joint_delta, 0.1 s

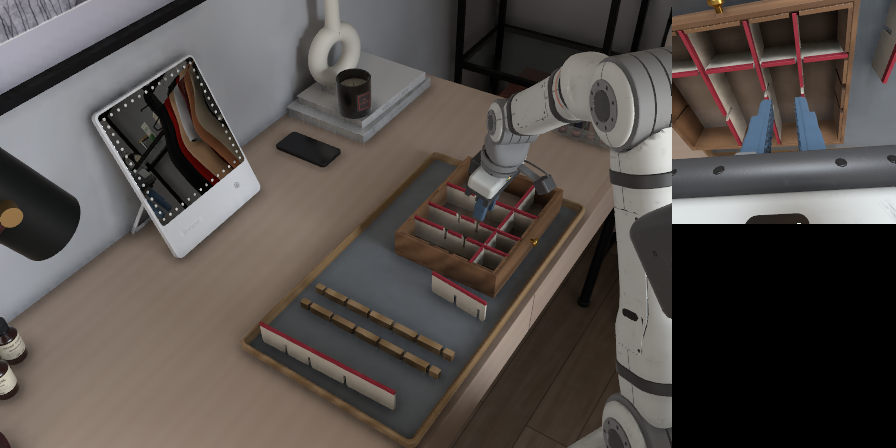R joints 17 23 110 6 35 -42, 576 -144 898, 23 0 -97, -34 94 -8, 20. Torso joints 412. Camera -195 535 1779, 67 -33 -67, -49 -87 -6

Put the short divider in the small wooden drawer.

R459462557469518580500
